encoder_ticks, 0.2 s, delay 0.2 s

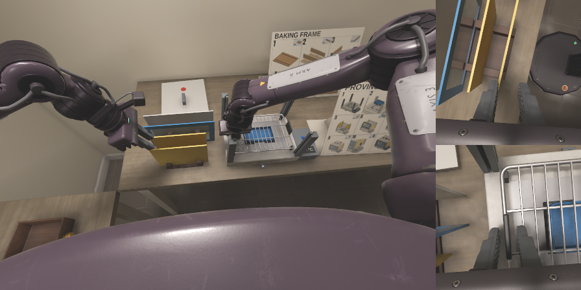R joints 97 24 -126 100 -51 -19 -16, 513 -102 85, 35 -1 -94, 0 -100 1, 22. L joints 80 65 -76 124 -78 6 -113, 410 170 235, 6 -33 -94, -99 -14 -1, 25. Torso joints 893. Base. Head -6 60. Camera 123 -5 687, 49 -5 -87, -10 -100 0
3152,2315,612,3190,1467,1828,1870,22,2958,2787,1183,3453,1161,2118,759,25,893,0,0,2048,1983,2732

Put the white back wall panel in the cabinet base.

3168,2321,621,3205,1449,1834,1878,22,2958,2788,1183,3454,1161,2118,759,25,893,0,0,2048,1983,2732
